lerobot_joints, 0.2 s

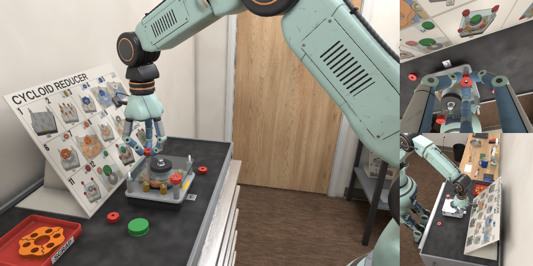R joints 23 33 79 2 64 113, 523 -226 1050, -1 0 -100, -73 -68 1, 18, tips 0 -17 145, 14 7 145, -16 9 145. Torso joints 304. Base. Camera 222 431 1380, 22 -90 -37, -97 -24 0
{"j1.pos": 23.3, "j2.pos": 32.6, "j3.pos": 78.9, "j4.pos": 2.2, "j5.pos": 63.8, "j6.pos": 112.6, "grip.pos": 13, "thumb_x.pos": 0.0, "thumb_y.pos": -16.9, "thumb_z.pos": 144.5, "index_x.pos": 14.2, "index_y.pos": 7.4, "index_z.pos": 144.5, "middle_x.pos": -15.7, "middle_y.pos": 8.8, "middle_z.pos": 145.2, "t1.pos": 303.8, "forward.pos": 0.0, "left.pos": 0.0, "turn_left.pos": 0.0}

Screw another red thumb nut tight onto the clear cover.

{"j1.pos": 23.4, "j2.pos": 32.6, "j3.pos": 78.9, "j4.pos": 2.5, "j5.pos": 63.9, "j6.pos": 138.8, "grip.pos": 2, "thumb_x.pos": 0.0, "thumb_y.pos": 3.2, "thumb_z.pos": 132.8, "index_x.pos": -13.8, "index_y.pos": -3.2, "index_z.pos": 126.6, "middle_x.pos": 10.5, "middle_y.pos": -9.2, "middle_z.pos": 126.0, "t1.pos": 303.7, "forward.pos": 0.0, "left.pos": 0.0, "turn_left.pos": 0.0}
